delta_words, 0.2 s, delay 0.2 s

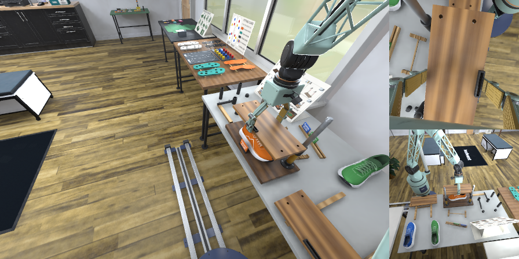R 350 527 503, 1 100 0, -95 1 -30, 156. Base. Head 37 48. Camera 731, 0 74 67, 100 0 0

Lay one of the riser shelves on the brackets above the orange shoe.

R up 1 away 2 tipaway 0 close 10 B500500500 E500500
